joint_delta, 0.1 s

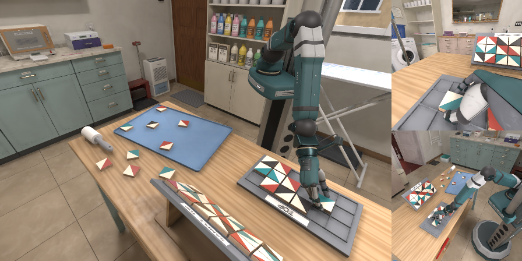R joints -78 57 92 -21 55, 175 694 34, -39 51 -76, 80 60 -1, 30, tips 15 16 124, 15 76 126, 6 45 63. Torso joints 630. Base. Camera 615 986 554, -12 -81 -58, -99 15 -1

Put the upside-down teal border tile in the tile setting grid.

R499496503500500507t500494500i500506500m500500502 B500500500
